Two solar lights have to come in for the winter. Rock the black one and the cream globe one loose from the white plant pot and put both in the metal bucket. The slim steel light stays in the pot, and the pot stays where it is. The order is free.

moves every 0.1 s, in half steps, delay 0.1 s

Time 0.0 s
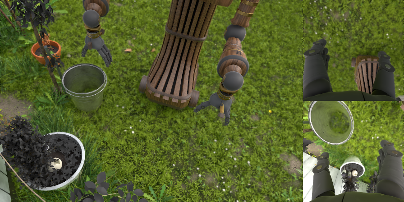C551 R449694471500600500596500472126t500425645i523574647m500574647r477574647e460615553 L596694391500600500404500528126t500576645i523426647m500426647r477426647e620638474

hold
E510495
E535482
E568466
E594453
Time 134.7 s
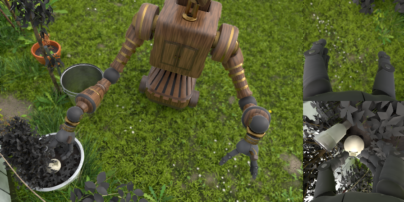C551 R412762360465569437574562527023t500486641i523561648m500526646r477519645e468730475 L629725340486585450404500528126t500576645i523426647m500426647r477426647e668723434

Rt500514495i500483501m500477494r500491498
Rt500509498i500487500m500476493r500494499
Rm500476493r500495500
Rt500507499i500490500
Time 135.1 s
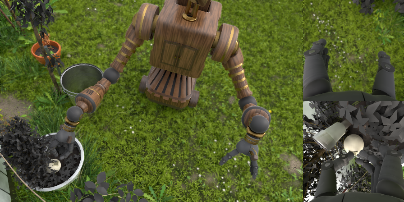C551 R413762360466569436575561526011t500493639i523553648m500521646r477510643e468730475 L629725340486585450404500528126t500576645i523426647m500426647r477426647e668723434

Rt500505500i500491499m500485496
R495502504t500502501i500494500m500490498r500500501
Rt500501499i500498500m500497499r500501500
Rt500499499i500501501m500501500
Rt500498499i500502501m500502500r500503500
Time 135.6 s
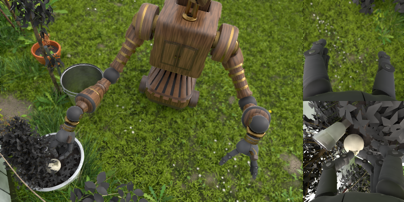C551 R413761360466569436575561526013t500492640i523553647m500523647r477509643e468730475 L629725340486585450404500528126t500576645i523426647m500426647r477426647e668723434

Rt500497499i500503500m500502499r500504500
Rt500496500i500503500m500503499r500505500
Rt500476503i500510499m500513499r500520502
Rt500469504i500512499m500514500r500520503
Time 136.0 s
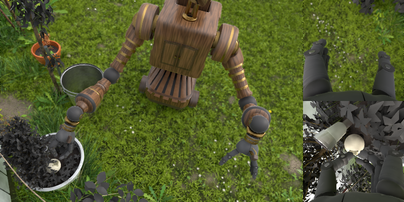C551 R412761360465569436574562526024t500486640i523560648m500527646r477516643e468730475 L629725340486585450404500528126t500576645i523426647m500426647r477426647e668723434

Rt500471504i500512499m500514500r500518503
Rt500486502i500509498m500504500
Rt500501501i500503499m500499500r500500501
Rt500510500i500495501m500495500r500495500
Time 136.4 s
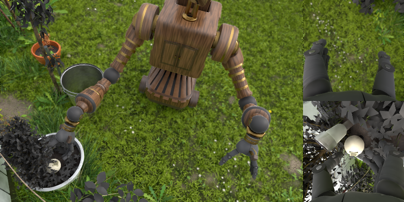C551 R412762360465569437573562527059t500462644i523572646m500539646r477533646e468730475 L629725340486585450404500528126t500576645i523426647m500426647r477426647e668723434

R500498500m500495500
R505490506i500494502
R509482511t500506500i500493502m500496500r500497500
R512478514i500495501
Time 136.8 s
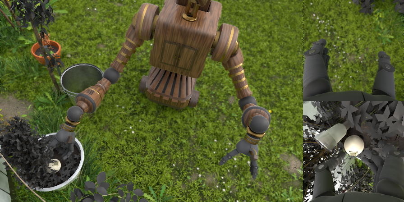C551 R413760362464569437573562527044t500472644i523567647m500533646r477528646e468731476 L629725340486585450404500528126t500576645i523426647m500426647r477426647e668723434

R510478512t500504499i500495500m500497500r500497500
R506486508t500505499i500495500m500496500r500496500
R503494503t500498500i500495500m500499500r500505500
Rt500504499m500496499r500497499
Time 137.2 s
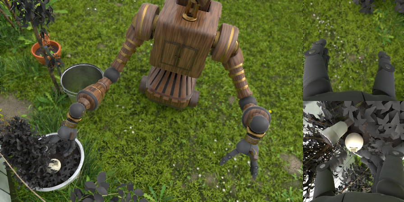C551 R415757363465569437573562527037t500475644i523562647m500530646r477525646e468732478 L629725340486585450404500528126t500576645i523426647m500426647r477426647e668723434

Rt500502500i500498500m500498500r500497500
Rt500501500r500496500
Rt500499501
R505494509498500504500t500499500i500499500r500501500
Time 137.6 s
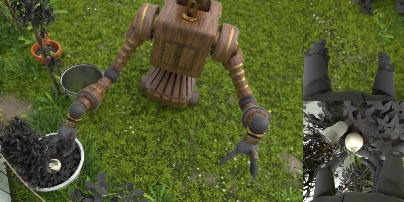C551 R415757363465569437573562527035t500476644i523562647m500528646r477523646e468732478 L629725340486585450404500528126t500576645i523426647m500426647r477426647e668723434

R515484521496500508500
R524478535496500514500i500501500m500501500r500502500
R532476541494500515500t500498500i500502500m500503500r500503500
R539476546493500516500t500499500i500501501m500501500r500502500
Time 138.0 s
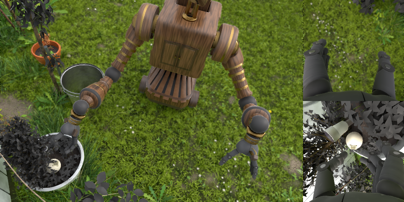C551 R419754369459564435568569525035t500475644i523562647m500528646r477525646e470738487 L629725340486585450404500528126t500576645i523426647m500426647r477426647e668723434

R544474549494500518500t500498500i500501501m500502500r500502500
R535480538496500514500t500482500i500508500m500513500r500516500
R517492517t500476500i500509499m500520499r500520500
Rt500480501i500508499m500519499r500518500
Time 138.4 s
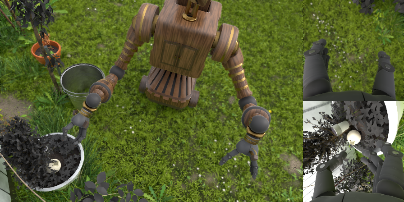C551 R426749378453557433561576522050t500468644i523568648m500535647r477533647e475743495 L629725340486585450404500528126t500576645i523426647m500426647r477426647e668723434

Ri500502500m500509500
Ri500498500
Ri500495500m500499501r500502500
R500498500i500494499
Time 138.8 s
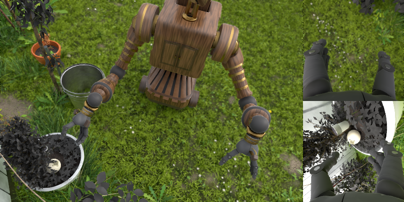C551 R426749378453557433561576522078t500453645i523571647m500548646r477546646e475743495 L629725340486585450404500528126t500576645i523426647m500426647r477426647e668723434

Ri500494499m500499500
Ri500494500
Rt500499500i500494500
Ri500494500
Ri500493500
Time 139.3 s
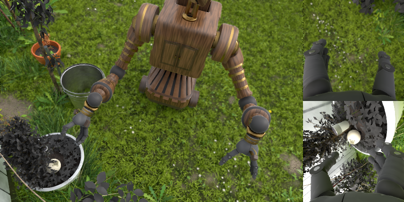C551 R426749378453557433561576522078t500452645i523560647m500547647r477547646e475743495 L629725340486585450404500528126t500576645i523426647m500426647r477426647e668723434

Ri500493500
Ri500493500
Ri500493500
Ri500493500
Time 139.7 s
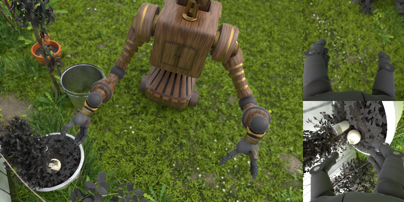C551 R426749378453557433561576522078t500451645i523551647m500547647r477547646e475743495 L629725340486585450404500528126t500576645i523426647m500426647r477426647e668723434

Rt500491500i500503500m500508500r500509500
Rt500483500i500513500m500516500r500516500
Rt500475500i500522500m500519501r500524500
Rt500479500i500519500m500517501r500520500
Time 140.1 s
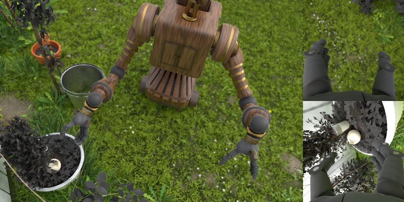C551 R426749378453557433561576522105t500438646i523562647m500561647r477561647e475743495 L629725340486585450404500528126t500576645i523426647m500426647r477426647e668723434

Rt500486499m500510500
Rt500495499m500507499
Rt500498499i500501500m500504499
hold
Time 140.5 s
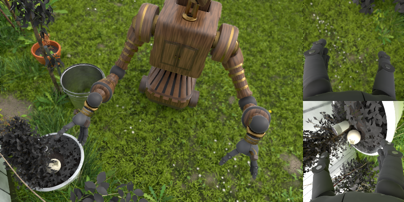C551 R426749378453557433561576522126t500426645i523574647m500572647r477574647e475743495 L629725340486585450404500528126t500576645i523426647m500426647r477426647e668723434

hold
Rt500508500i500492500m500491500r500492500
Rt500512500i500488500m500488500r500488500
Rt500512500i500489500m500489500
Rt500509499i500490499m500490499r500490499
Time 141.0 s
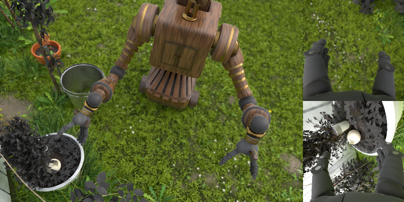C551 R426749378453557433561576522110t500435645i523563647m500562647r477563647e475743495 L629725340486585450404500528126t500576645i523426647m500426647r477426647e668723434

Rt500507500i500489500m500489500r500489500
Rt500506500i500489500m500489500r500489500
Rt500506500i500488500m500488500r500488500
Rt500507500i500489500m500489500r500489500
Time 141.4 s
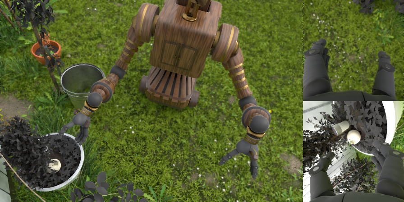C551 R426749378453557433561576522093t500441645i523552647m500552647r477552647e475743495 L629725340486585450404500528126t500576645i523426647m500426647r477426647e668723434

Rt500508500i500496500m500496500r500496500
Rt500509500i500495500m500496500r500495500
Rt500509500
Rt500499500i500499500m500499500r500499500
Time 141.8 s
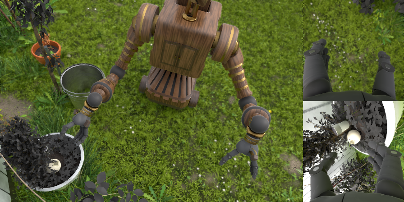C551 R426749378453557433561576522077t500449646i523544647m500544647r477545647e475743495 L629725340486585450404500528126t500576645i523426647m500426647r477426647e668723434

Rt500503500i500496500m500495500r500496500
Rt500504500i500499500m500499500r500499500
Rt500505499
Rt500501500m500501500
Rt500505500i500497500m500497500r500497500
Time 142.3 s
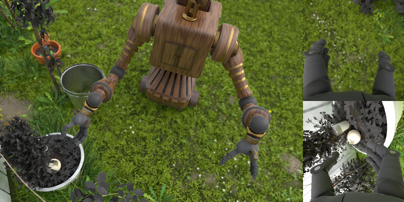C551 R426749378453557433561576522070t500454645i523541647m500542647r477542647e475743495 L629725340486585450404500528126t500576645i523426647m500426647r477426647e668723434

Rt500502500i500501500m500501500r500500499
R489504491503500495500t500504500i500498500m500498500r500498500
R468514472510504484500t500500499i500501500m500501500r500501500
R455522457515506477500i500501500m500501500
R453524451518504475500t500499500
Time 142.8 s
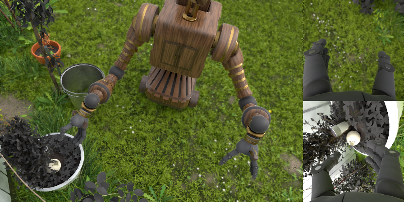C551 R422751373457564436567570525066t500457645i523541647m500541647r477541647e471738486 L629725340486585450404500528126t500576645i523426647m500426647r477426647e668723434

R461526457512502480500t500501500i500500499m500500499
R470538468502504493500t500501500i500499500m500501500
R477554475497508503500t500503500i500498500m500501501r500500501
R479564478495510504500t500507500i500496500m500504503r500503502
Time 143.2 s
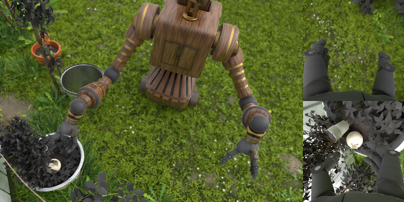C551 R416753363463570439576561524056t500457645i523540646m500531642r477532644e468731476 L629725340485585449404500528126t500576645i523426647m500426647r477426647e668722434

R476570481498510507500t500506500i500497500r500506502
R468578477499512508500t500503500i500500501m500507505
R495512504502500499500
hold
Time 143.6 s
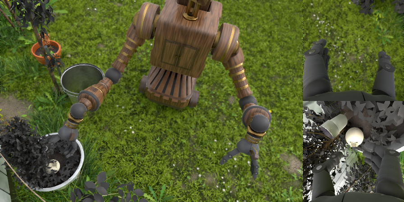C551 R416754361464569438579559519051t500463645i523535645m500532643r477537645e469731475 L630725340485585449404500528126t500576645i523426647m500426647r477426647e668723434

R497500500501498507500r500502501
hold
hold
R504500507
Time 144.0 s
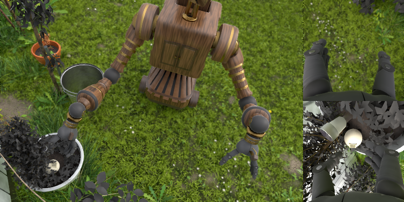C551 R416754361465570438578559522058t500462645i523539646m500538646r477538646e469731475 L629725340486585450404500528126t500576645i523426647m500426647r477426647e668723434

R509496514t500499500
R510490515t500498500i500499500
R510490512
R506494508
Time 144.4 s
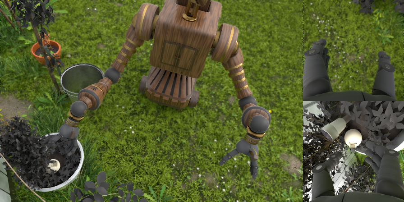C551 R418753364464570438578559522059t500461645i523538647m500538647r477538646e469733478 L629725340486585450404500528126t500576645i523426647m500426647r477426647e668723434

hold
hold
hold
R504492505
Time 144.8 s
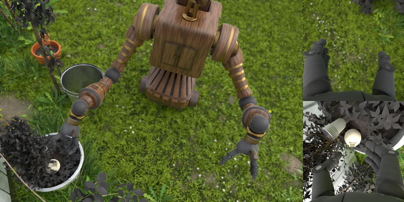C551 R418753365464570438578559522060t500461645i523538647m500538647r477538646e469733478 L629725340486585450404500528126t500576645i523426647m500426647r477426647e668723434

R509486511 L500500500
R512484514
R509486514
R505490509
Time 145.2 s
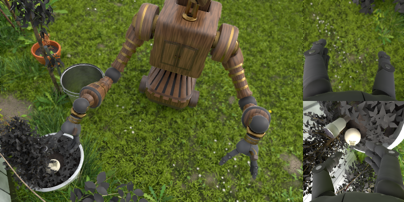C551 R420750367464570438578559522060t500461645i523538647m500538647r477538646e469734480 L629725340486585450404500528126t500576645i523426647m500426647r477426647e668723434

hold
hold
hold
R494502500499498498500t500508500i500492500m500492500r500492500
